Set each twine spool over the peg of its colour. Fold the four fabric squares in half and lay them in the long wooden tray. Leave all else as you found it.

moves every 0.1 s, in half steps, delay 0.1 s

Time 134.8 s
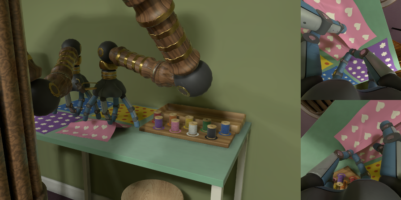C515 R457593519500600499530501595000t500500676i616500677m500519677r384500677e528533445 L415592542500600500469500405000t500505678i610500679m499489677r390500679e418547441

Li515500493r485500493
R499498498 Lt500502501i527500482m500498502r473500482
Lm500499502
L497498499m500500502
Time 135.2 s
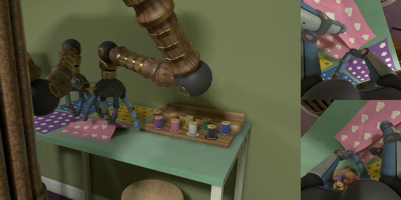C515 R457593519500600499530501595000t500500676i616500677m500519677r384500677e528533445 L415592542500600500469500405000t500506678i636500666m499487678r364500666e418547441

R499496498 L497494499m500503501e512492504
R499490498 L497490499t500499500m500504500e523486504
R500482500 L499484498m501505499e528484506
R500476500 L500478500t500497498m501506496e531482507
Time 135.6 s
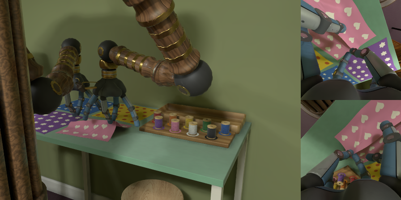C515 R457591519500600499530501595000t500500676i616500677m500519677r384500677e528532445 L415591542500600499469500405000t500507679i646500658m499489680r354500658e422545442

R500472500 L500472500t500491494i497500503m500514491r503500503e540476508
R500468500e509486516 L497468499t500486492i492500507m500520487r508500507e547470509
R498464501e520470524 L497464499t500494497m500510495r508500507e551464510
R498460501e530456531 L498462501t500499499i492500507m500503498r509500507e552460512
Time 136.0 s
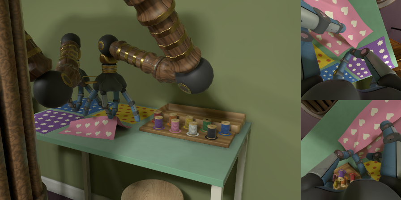C515 R457586520500600499530501595000t500500676i616500677m500519677r384500677e529531447 L415586543500600500469500405000t500506678i643500660m500491678r357500660e429541443

R500460500e532450532 L500460500i493500505m500503498r506500505e550460512
R500460500500500500500e532450532 L499460498t500499499i497500502m500503498r503500502e550458512
R500460500e530448531 L497460499e550456512
R500460500500500500500e526450528 L498462501i499500501m500503498e547454516
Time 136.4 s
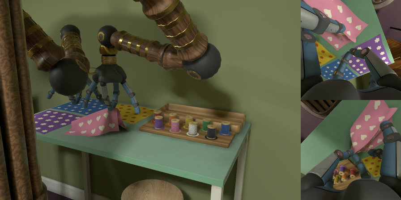C515 R457577520500600499530501595000t500500676i616500677m500519677r384500677e536520454 L415577543500600500469500405000t500507678i634500667m500491678r365500667e440532445

R500464500e516466519 L498466501i498500501r501500500e546452514
R500468500500500500500e508480514 L498468501i499500501e542454513
R500472500e508478514 L497472499i501500499r502500501e534462510
R498476501e510474515 L497478499i500500499r502500501e525468509
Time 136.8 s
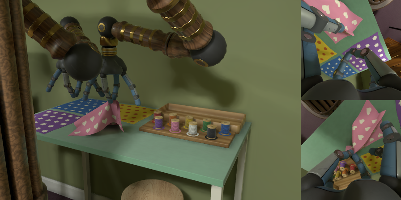C515 R458569520500600500530500595000t500500676i616500677m500519677r384500677e540512458 L415569543500600500469500405000t500507678i633500668m500490678r367500667e450521448

R497484499e510472515 L497486499i502500498e520474507
R497490499e509476512 L497490499i499500500e517478504
Li498500501e510488503
Li497500502
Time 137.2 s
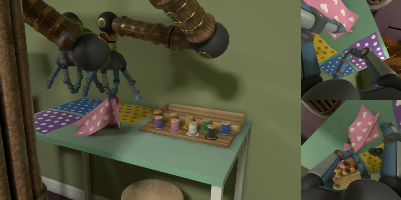C515 R458566520500600500530500595000t500500676i616500677m500519677r384500677e542507461 L415566543500600500469500405000t500507678i634500667m500490678r369500668e455515449

R499500498
hold
hold
hold
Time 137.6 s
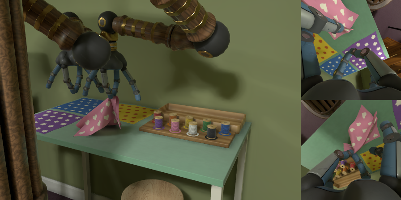C515 R458566520500600500530500595000t500500676i616500677m500519677r384500677e542506461 L415566543500600500469500405000t500507678i632500668m500490678r369500669e455515449

R496500500 L497500499502500499500
hold
hold
hold
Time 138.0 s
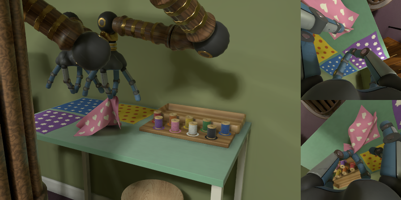C515 R458566520500600500530500595000t500500676i616500677m500519677r384500677e542507461 L415566543500600500469500405000t500507678i632500668m500490678r369500669e455515449

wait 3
R501502497 L499500498t500499499e509490505
R505508496 L501502497t500508501i504500498m500494500r496500498e517480504
R509514494 L507504495t500524502i510500493m500478502r490500493e517474500
R512518491 L510506494t500532502i513500490m500467502r487500491e515476494
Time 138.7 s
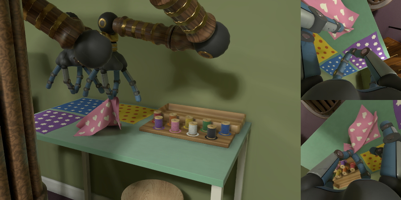C515 R459567520500600500530500595000t500500676i616500677m500519677r384500677e543507460 L415566543500600500469500405002t500511678i634500667m500489678r366500667e458511448

R515522490 L513510490t500527500m500473500r489500491e509486490
R519524488 L515512490t500519499m500480500
R519526488 L515512490t500509499
R516528487502500499500 L515514490i501500499
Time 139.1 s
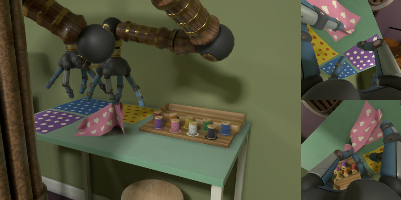C515 R462572518500600500530500595000t500500676i616500677m500519677r384500677e545509456 L419568541500600500469500405061t500541679i645500659m500460679r355500658e459510446

R516528487 L516514491i501500499m500499500
R515526490 L514514492
R512524493e508500488 L512514491t500499500
R510524492 L510516492
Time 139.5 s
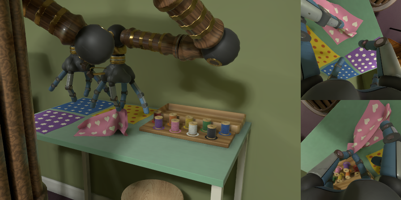C515 R467579516500600500530500595000t500500676i616500677m500519677r384500677e548511450 L423572539500600500469500405070t500545679i646500658m500455679r354500658e458510441

R512522491 L510518492
R510522492 L510518492
R509522494 L512518493500500500500
R508522493 L510520494
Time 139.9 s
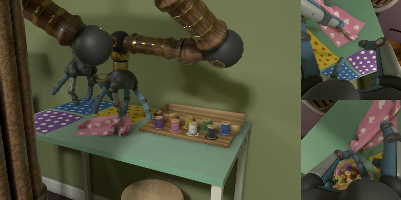C515 R469584514500600500530500595000t500500676i616500677m500519677r384500677e549512447 L425576538500600500469500405069t500544679i646500658m500455679r354500657e458510439

R508522493 L508522493
R506522493 L508522493
R504522494 L509520494
R505522496 L507518495
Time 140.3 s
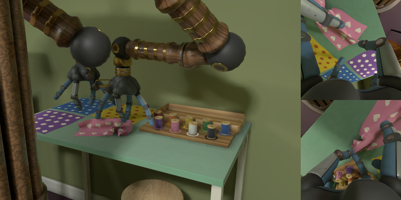C515 R472590513500600500530500595000t500500676i616500677m500519677r384500677e549515443 L428581537500600500469500405069t500544679i646500657m500455679r354500657e457511436

R505522496 L505518496
R505522496 L505520496
R503524497e499502498 L504520494
R503526497 L504520494
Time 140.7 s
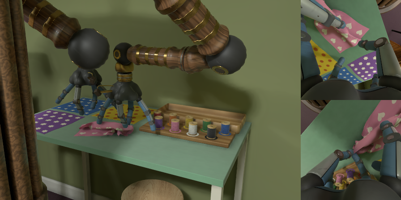C515 R473594512500600500530500595000t500500676i616500677m500519677r384500677e549516442 L430585536500600500469500405069t500544679i646500657m500455679r354500657e456512435

R503522497 L503518497
R501520497 L503516497
R501514497 L503512497
R499508498 L501508497
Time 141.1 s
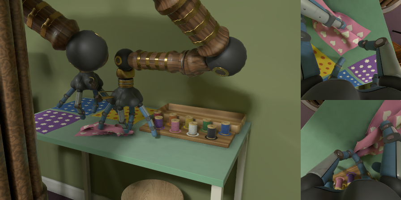C515 R474600512500600500530500595000t500500676i616500677m500519677r384500677e549517441 L431589535500600500469500405069t500544679i646500657m500455679r354500657e455513434

R497504499
hold
hold
hold
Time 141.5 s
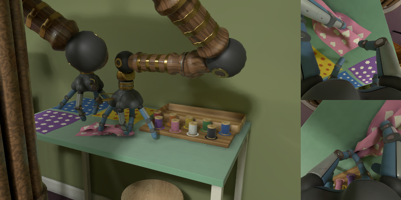C515 R474601512500600500530500595000t500500676i616500677m500519677r384500677e549518440 L432591535500600500469500405069t500544679i646500657m500455679r354500657e455514433

R497496497 L497504497t500495500m500505500
R496494495 L496510491500498500500t500496499i499500501m500506498r501500501
R496494491499498498500 L496518484t500498500i500500499m500502500r500500499e500498494
R494492490 L496524480500498500500t500498499i499500500m500504499r501500500
R493490488500496500500 L497526477500496500500t500493498i495500504m500510497r505500504
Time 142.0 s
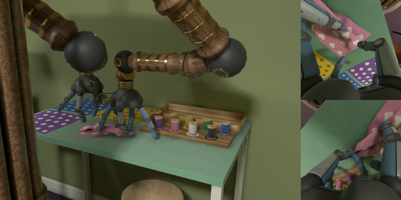C515 R474600511500600500530500595000t500500676i616500677m500519677r384500677e549518440 L431593533500600500470500405061t500541678i645500658m500460678r355500658e455514432

R493490488 L496524480t500499500i501500500m500501500r499500500
R494492491 L498518484499498498500t500496499i499500501m500505498r501500501
R495496493 L497514488t500503501i503500498m500495502r497500498
R497498497499498498500 Lt500502501r499500499
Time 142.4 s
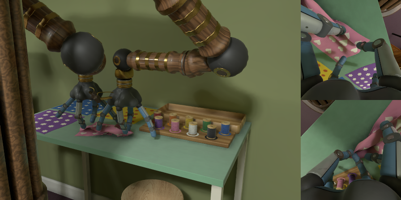C515 R473599509500600500528500596000t500500676i616500677m500519677r384500677e549517439 L431598529500600500472500404054t500537678i645500659m500464677r355500659e453514428

hold
R497498499500500500500 L497500499
Lr498500498
hold
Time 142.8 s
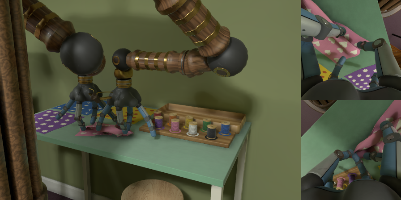C515 R473599508501600500527500596000t500500676i616500677m500519677r384500677e549517440 L431599528500600500473500404059t500539679i646500658m500461678r357500660e453514428

L497504499r496500496
L497510499
L497512499
L497510499r496500496
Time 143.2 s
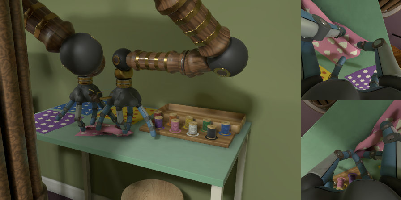C515 R473599508501600500528500596000t500500676i616500677m500519677r384500677e549517439 L431601528500600500472500404059t500539679i646500658m500461679r357500660e453515428

hold
hold
Lt500498500m500502500r497500497
Lt500496500m500504500
Lt500496500
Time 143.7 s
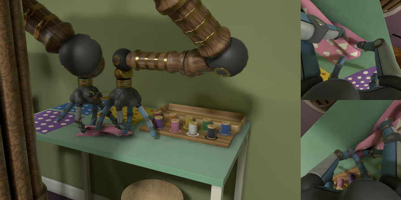C515 R473599508501600500528500596000t500500676i616500677m500519677r384500677e549517439 L431602528500600500472500404057t500538679i646500658m500461679r357500660e452515428

Lt500496500m500504500
L497500499t500496500m500504500
Lt500496500m500504500
Lt500496500m500504500
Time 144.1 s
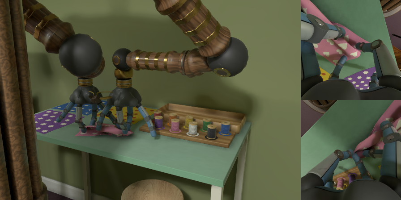C515 R473599508501600500528500596000t500500676i616500677m500519677r384500677e549517439 L431602528500600500472500404047t500533679i646500658m500466679r358500661e452515428

Lt500496500m500504500
Lt500496500m500504500
Lt500496500m500505500
Lt500496500m500505500
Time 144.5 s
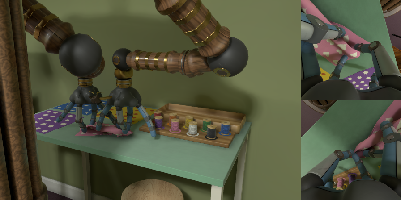C515 R473599508501600500528500596000t500500676i616500677m500519677r384500677e549517439 L431602528500600500472500404038t500528679i646500658m500470679r358500661e452515428

Lt500496500m500505500
Lt500496500m500505500
Lt500496500m500505500
Lt500496500m500505500
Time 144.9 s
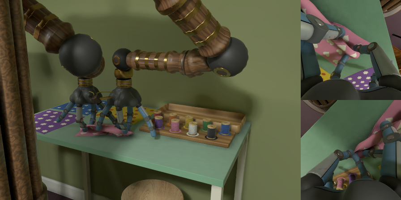C515 R473599508501600500528500596000t500500676i616500677m500519677r384500677e549517439 L431602528500600500472500404026t500523679i646500658m500477679r358500661e452515428

Lt500496500m500505500
Lt500495500m500505500
Lt500495500m500505500
Lt500495500m500506500
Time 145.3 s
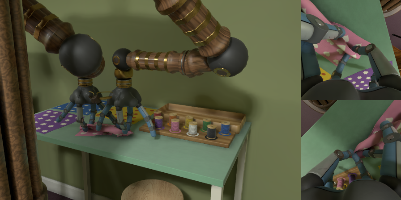C515 R473599508501600500528500596000t500500676i616500677m500519677r384500677e549517439 L431602528500600500472500404015t500517679i646500658m500482679r358500661e452515428

Lt500495500m500506500
Lt500495500m500506499
Lt500494500m500507499
Lt500493499m500508499
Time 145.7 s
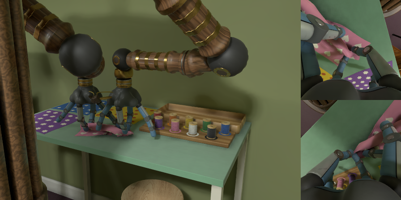C515 R473599508501600500528500596000t500500676i616500677m500519677r384500677e549517439 L431602528500600500472500404010t500515680i646500658m500485680r358500661e452515428

Lt500494497m500508496r497500497
Lt500490494i497500502m500515491r500500499
Lt500484490i493500506m500523485r503500503
Lt500483490i490500508m500524484r506500505
